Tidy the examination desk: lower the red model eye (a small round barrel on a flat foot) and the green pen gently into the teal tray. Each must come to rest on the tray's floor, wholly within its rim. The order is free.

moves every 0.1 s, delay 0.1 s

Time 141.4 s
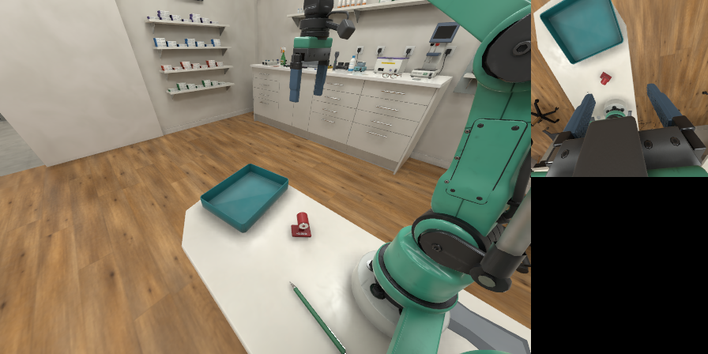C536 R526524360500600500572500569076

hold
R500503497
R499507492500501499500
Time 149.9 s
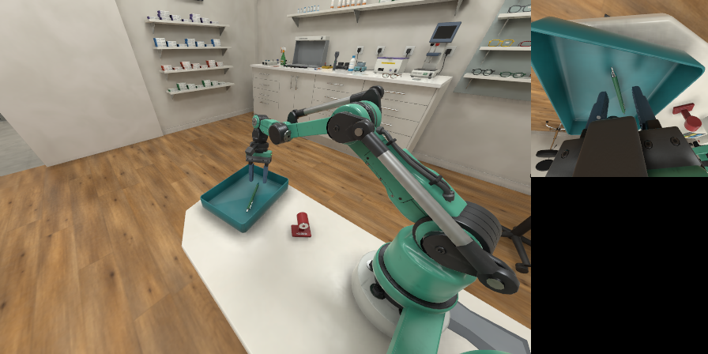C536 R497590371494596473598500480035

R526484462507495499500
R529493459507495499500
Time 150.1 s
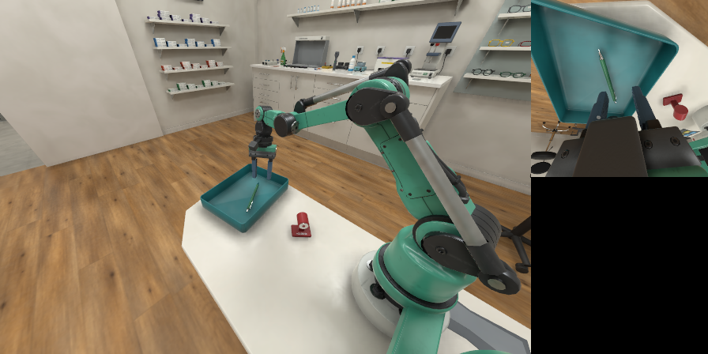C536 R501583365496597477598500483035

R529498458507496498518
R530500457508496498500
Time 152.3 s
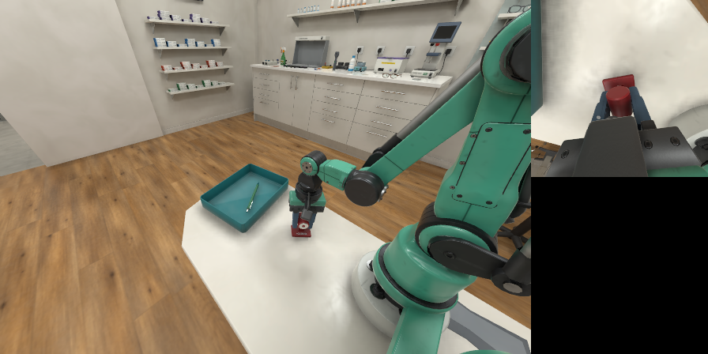C536 R527595329500600500600500497027

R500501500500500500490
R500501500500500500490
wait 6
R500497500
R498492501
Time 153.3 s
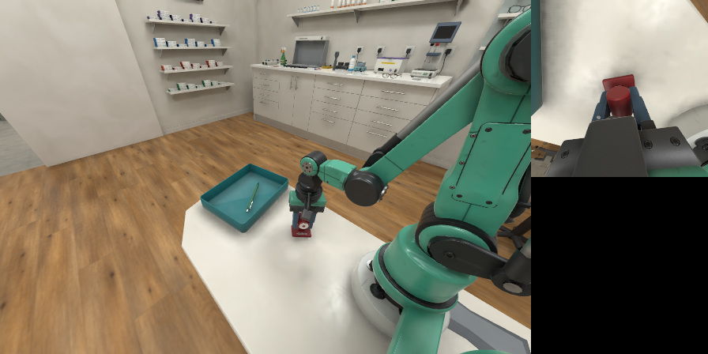C536 R527595329500600500600500497027

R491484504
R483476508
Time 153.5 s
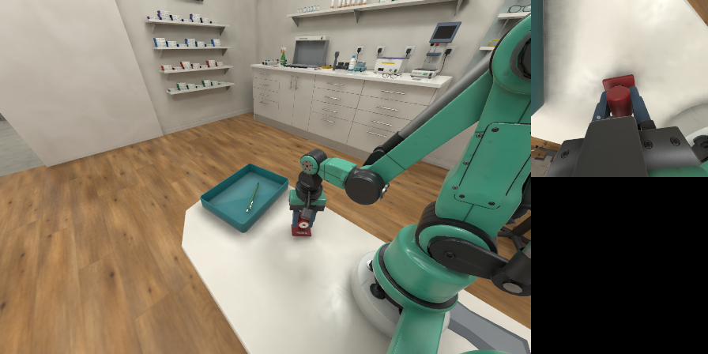C536 R527594329500600500600500497027

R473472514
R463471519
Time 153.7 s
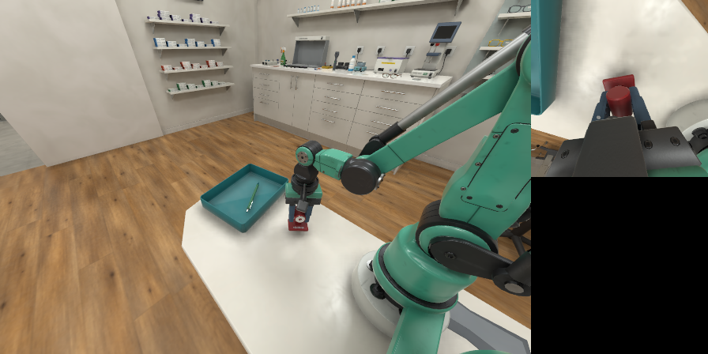C536 R523588331500600500600500497028

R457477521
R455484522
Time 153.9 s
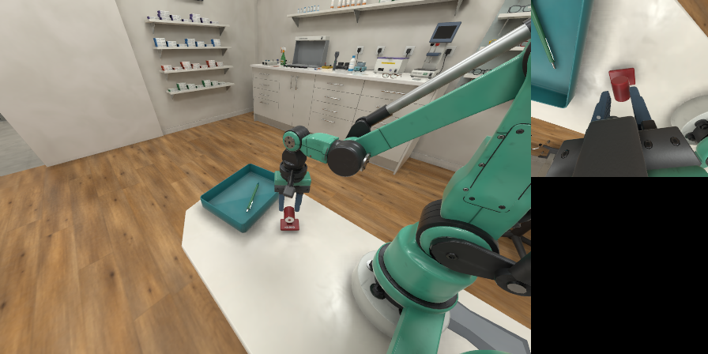C536 R516582335500600500600500497028

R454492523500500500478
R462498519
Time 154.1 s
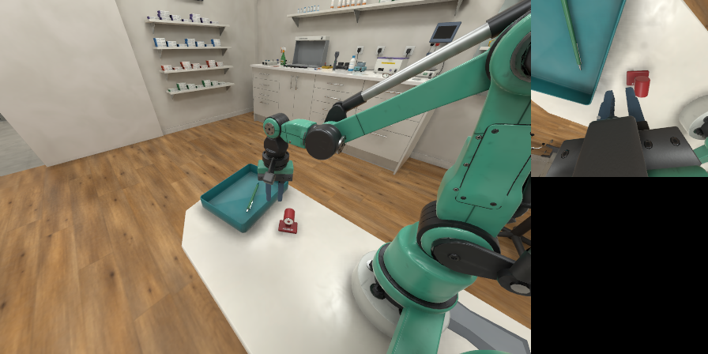C536 R507579339500600500600500497017

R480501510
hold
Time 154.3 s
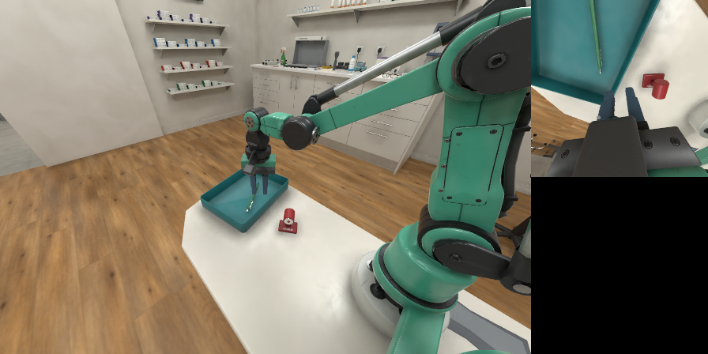C536 R498578343501600499600499497016

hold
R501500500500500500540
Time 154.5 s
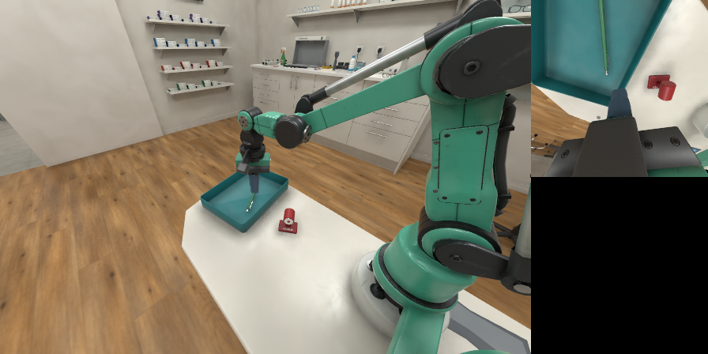C536 R496578344500600500600500497000

R505501497500501500540
R512502494500503500540
R524504488500505500540
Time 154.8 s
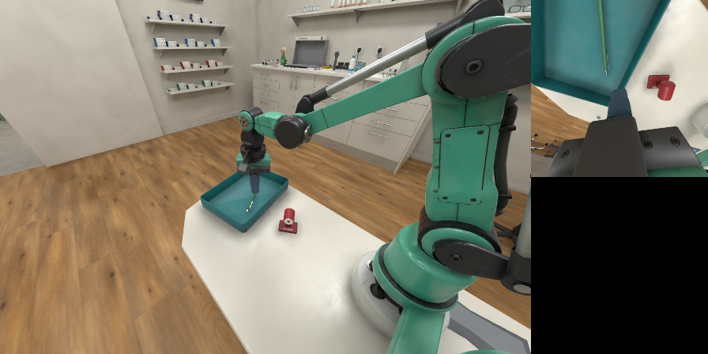C536 R497578344500600500600500496004

R533505483500507500528
R538506480500508500500
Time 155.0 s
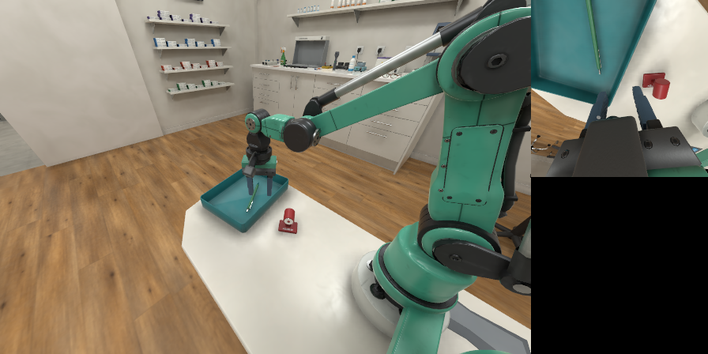C536 R500579342500600500600500494036

R537506481500508500500
R529505485500506500500
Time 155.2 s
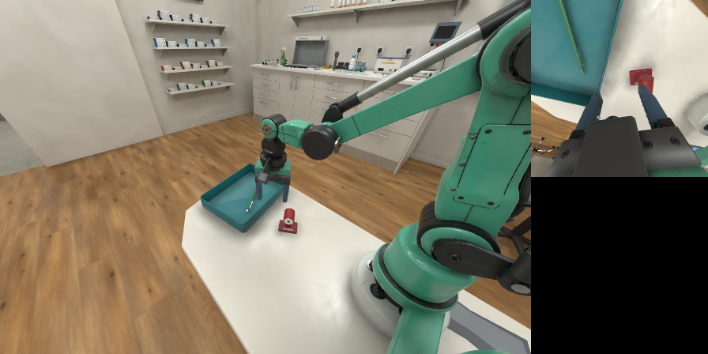C536 R510580337500600500599500487054

R518504490
R508502495500501500500
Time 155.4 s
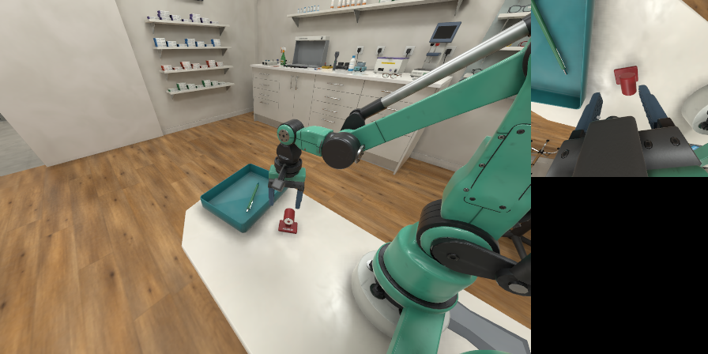C536 R516581334500600500598500482054

hold
hold
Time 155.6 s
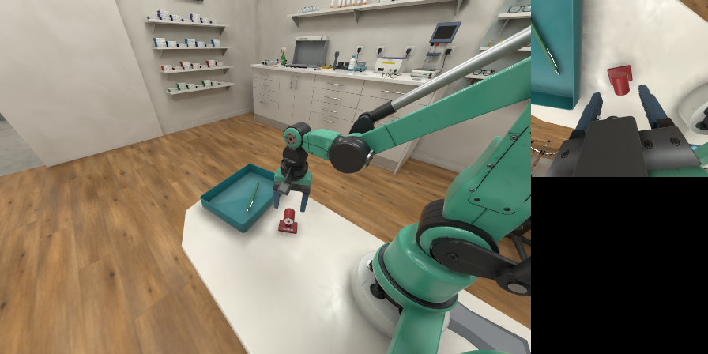C536 R518582333500600500598500481054

hold
R500509500
R501518500
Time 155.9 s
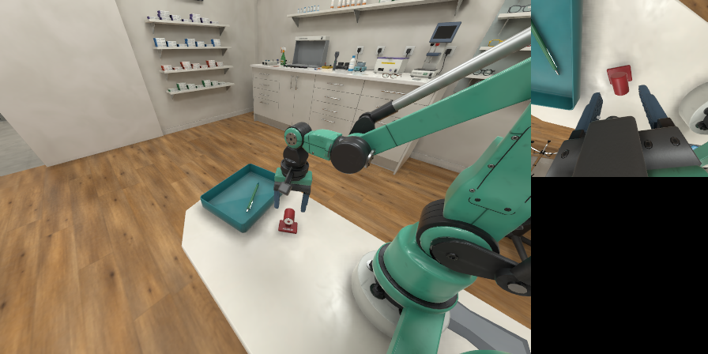C536 R518582333500600500598500481054

R501523500
R500523500
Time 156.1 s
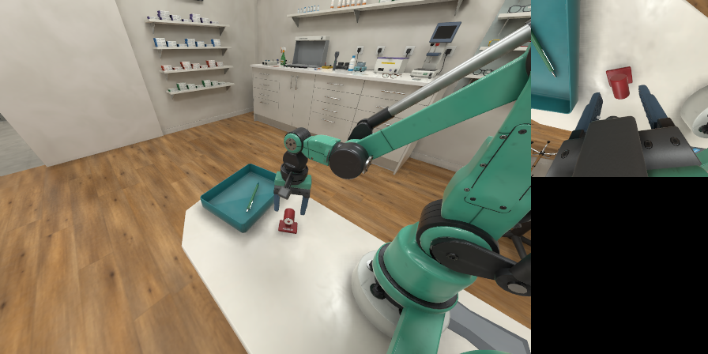C536 R519586333500600500598500481054

R500520500
R500514500500500500460
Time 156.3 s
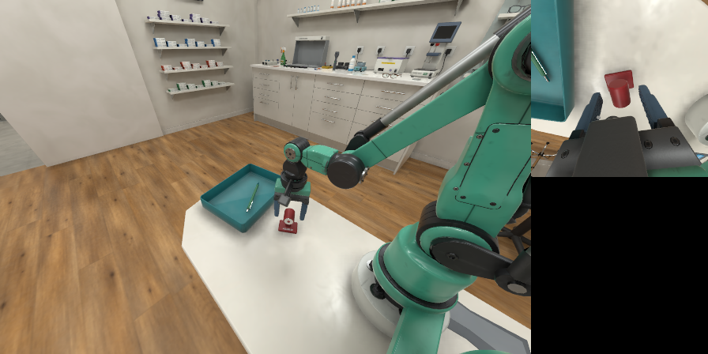C536 R519589333500600500598500481054

R500508500500500500460
R500505500500500500460
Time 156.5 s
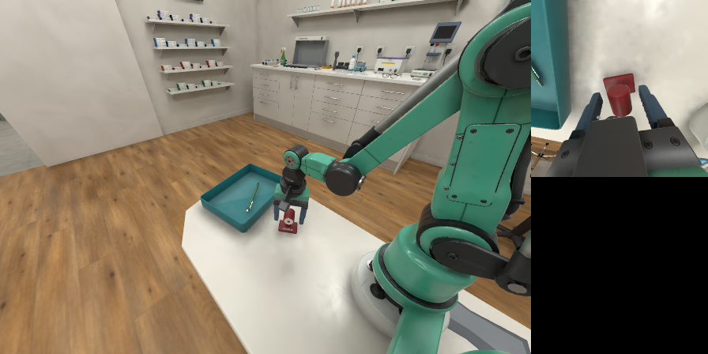C536 R519594333500600500598500481054

R500503500500500500460
hold
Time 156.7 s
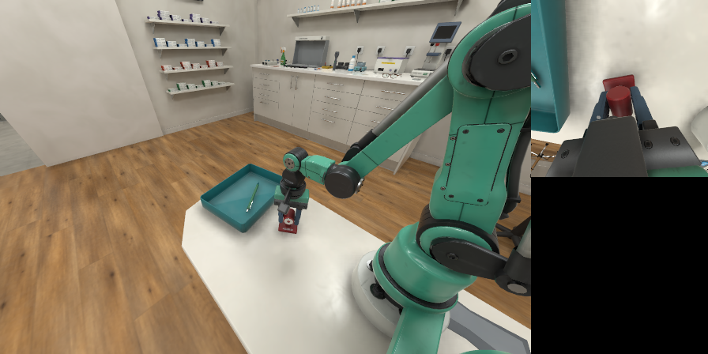C536 R519595333500600500598500481030

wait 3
R499494500
R498485501
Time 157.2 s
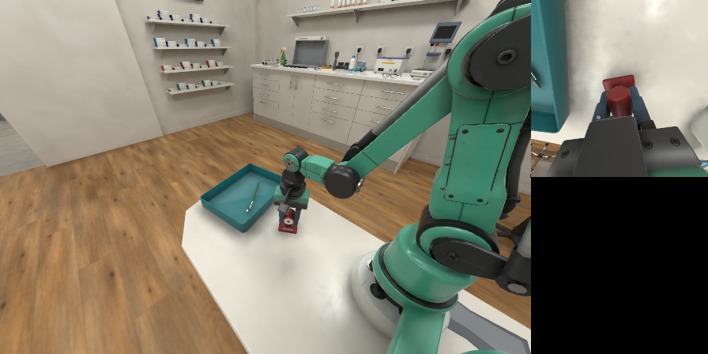C536 R519595333500600500598500481027

R492473505
R483465509
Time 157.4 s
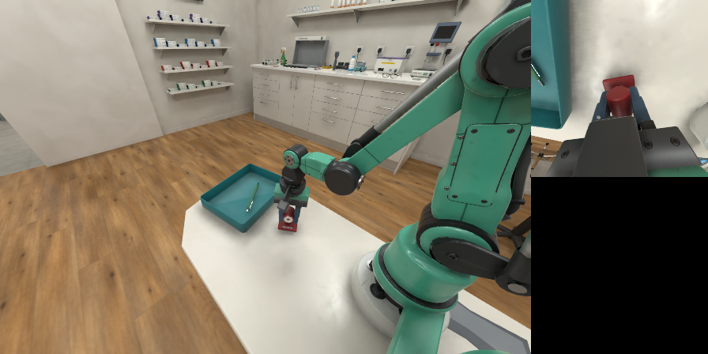C536 R518592333500600500598500481027

R471469514500501500500
R462479519
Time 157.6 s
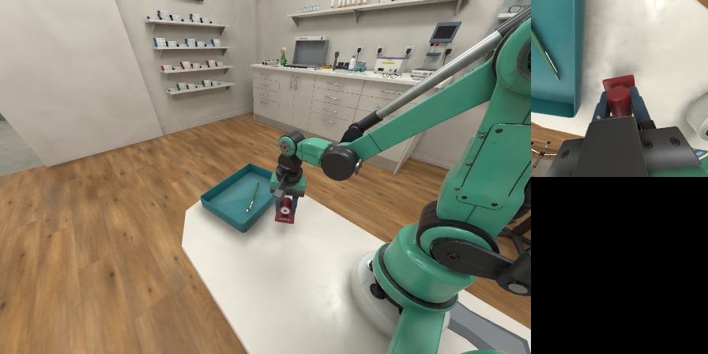C536 R515584335500600500598500481027

R457490522
R454498523
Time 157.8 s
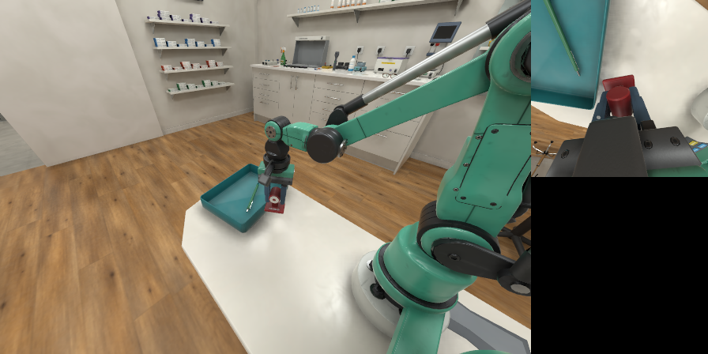C536 R507580338500600500598500480027

R454502523
R454503523
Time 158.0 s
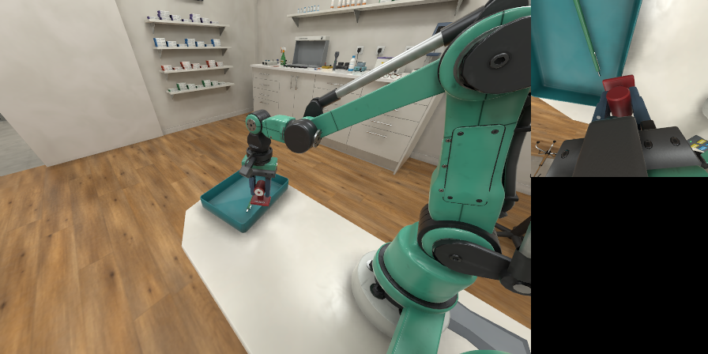C536 R498579343500600500598500480027

R457503522500501500500
R462503520
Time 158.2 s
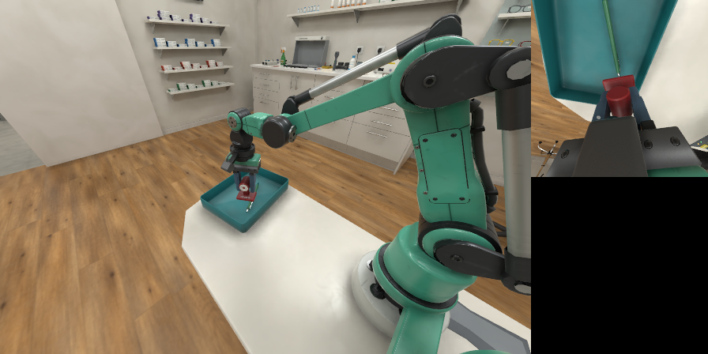C536 R488579348500600500598500480027

R471503515
R482502509501500501500
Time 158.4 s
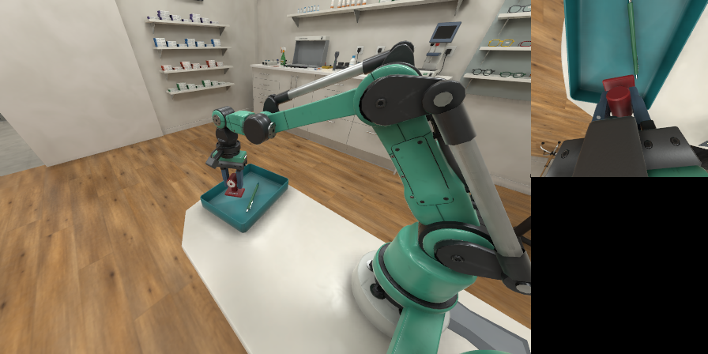C536 R480580352501600499598499479027

R491501504
hold
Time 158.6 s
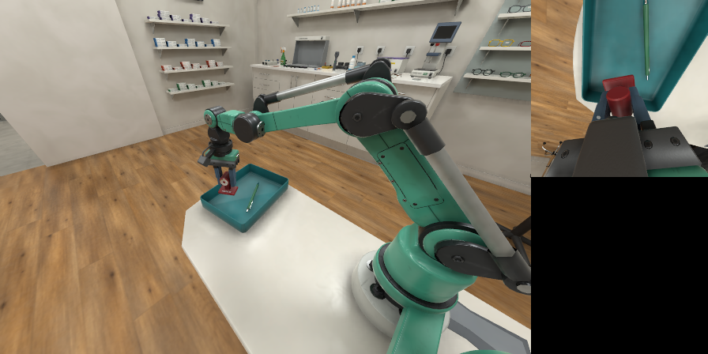C536 R475580354500600500598500479027

hold
hold
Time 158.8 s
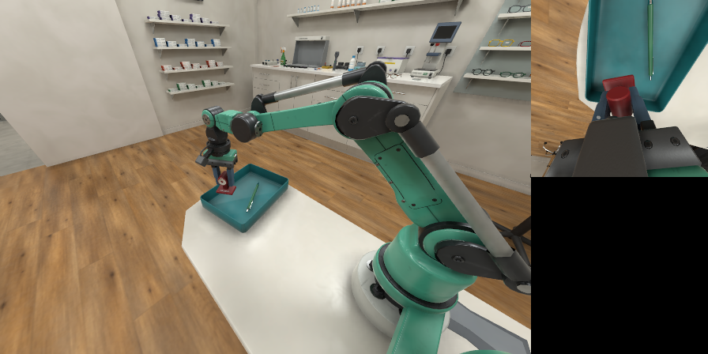C536 R475580354500600500598500479027

R501509500
R501518500
R500524500
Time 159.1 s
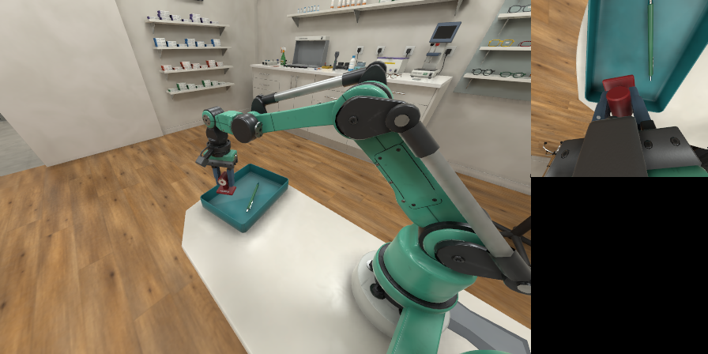C536 R475581354500600500598500479027

R500524500
R500521500
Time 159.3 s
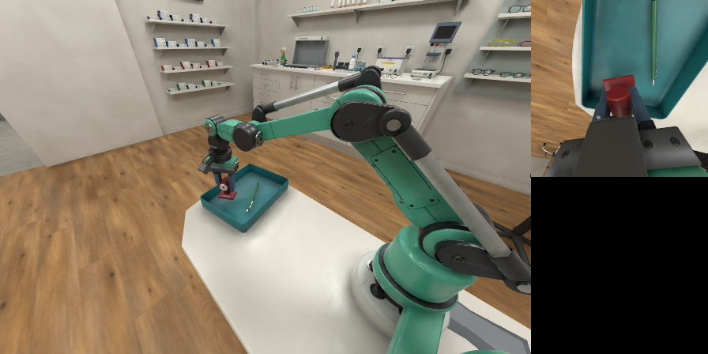C536 R475586354500600500598500479027

R500514500
R500509500
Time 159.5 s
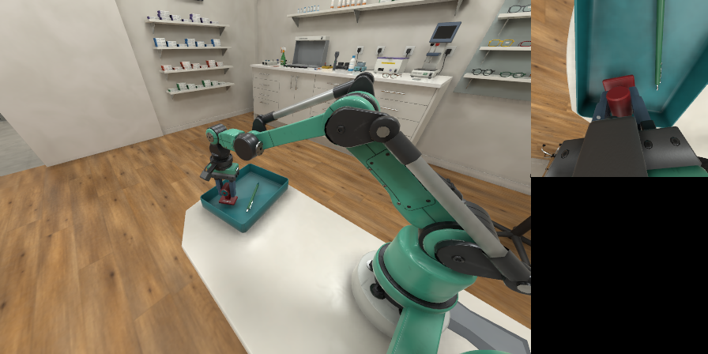C536 R475591354500600500598500479027

R500504500
R500501500
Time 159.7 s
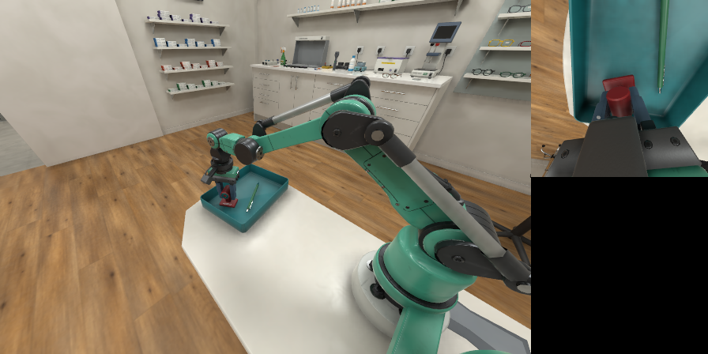C536 R475593354500600500598500479027

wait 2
R500501500500500500526
hold
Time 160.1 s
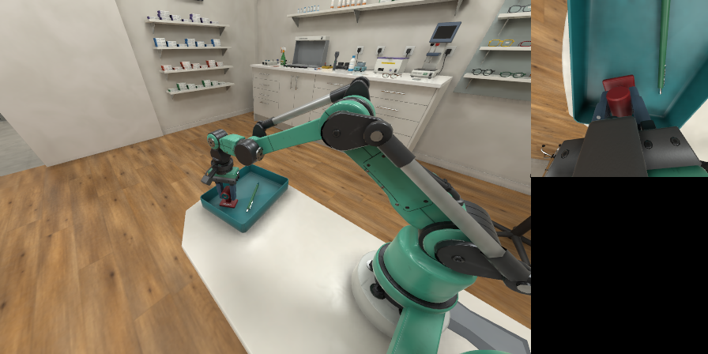C536 R475594354500600500598500479027

hold
hold
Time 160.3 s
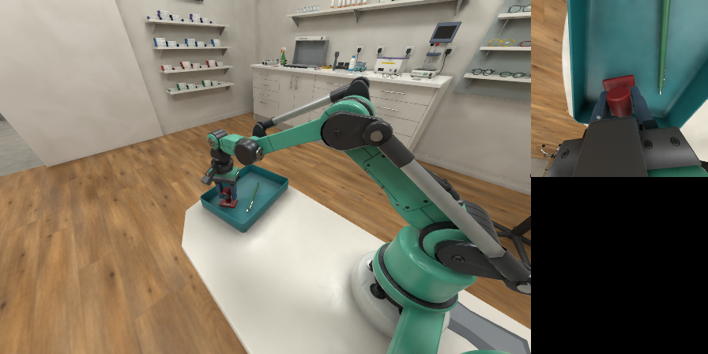C536 R475594354500600500598500479042

hold
hold
R500497500
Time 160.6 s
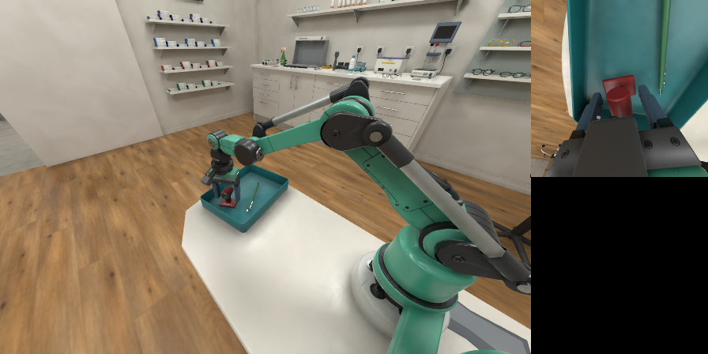C536 R475594354500600500598500479053

R500493500
R500485500
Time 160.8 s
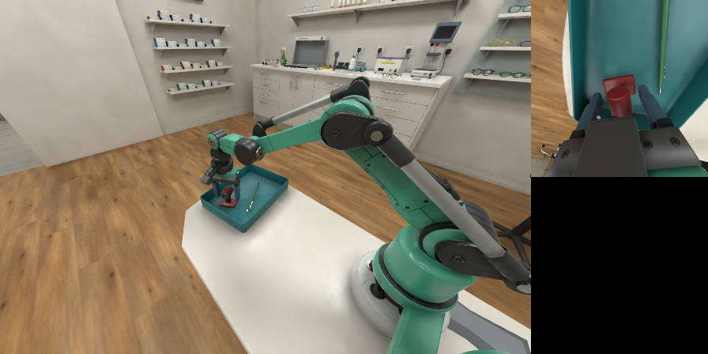C536 R475593354500600500598500479053

R500474500
R500468500500500500523
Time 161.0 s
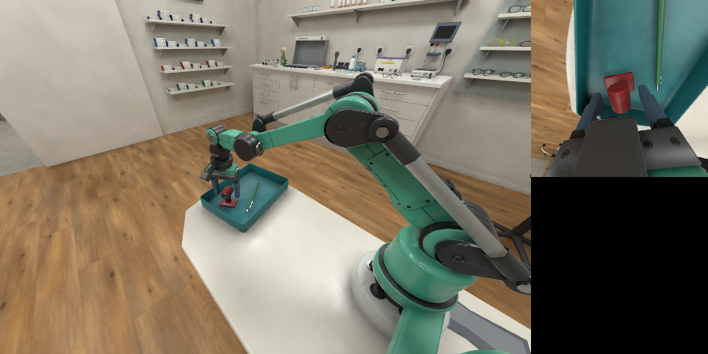C536 R475589354500600500598500479053

R500466500
R500471500
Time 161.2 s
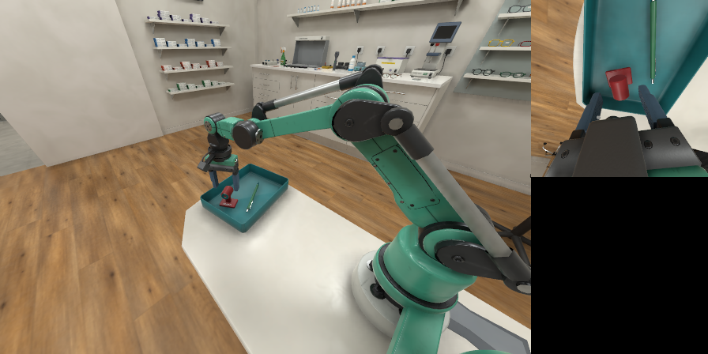C536 R475582354500600500598500479053

R500480500
R500489500
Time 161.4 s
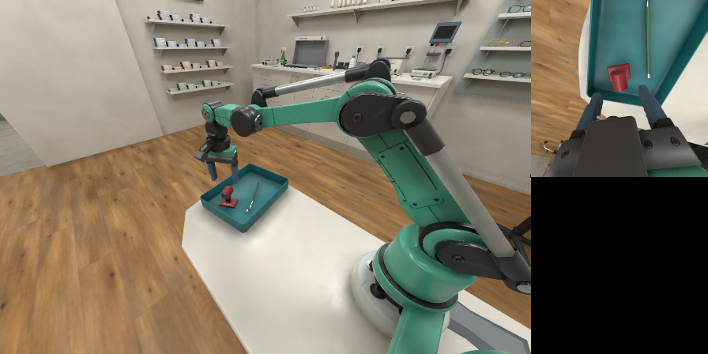C536 R475576354500600500598500479061

hold
hold
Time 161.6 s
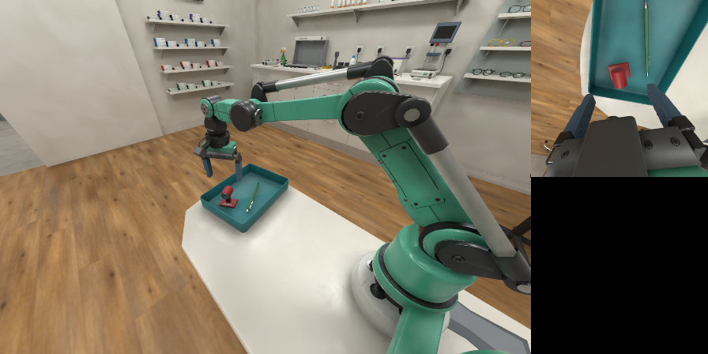C536 R475574354500600500598500479076

hold
hold
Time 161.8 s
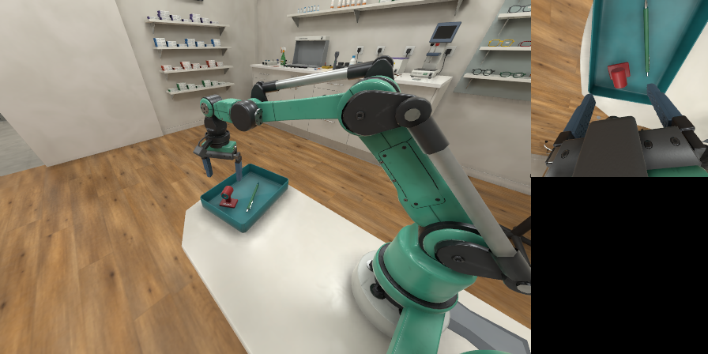C536 R475574354500600500598500479076

hold
hold
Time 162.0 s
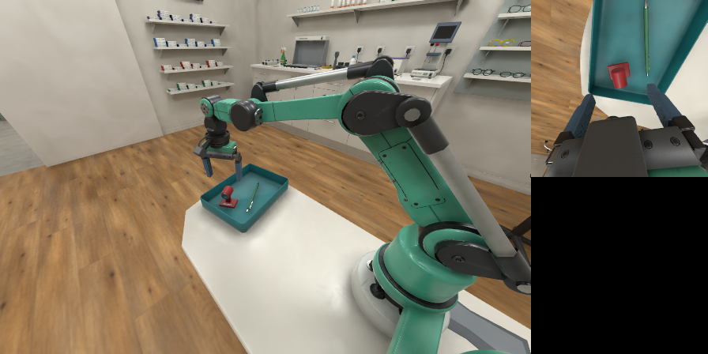C536 R475574354500600500598500479076

hold
hold
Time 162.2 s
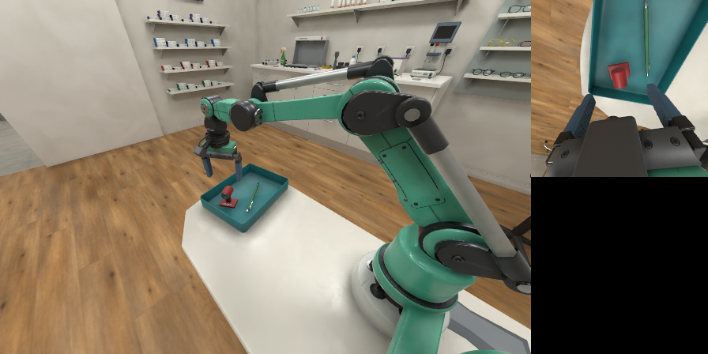C536 R475574354500600500598500479076

hold
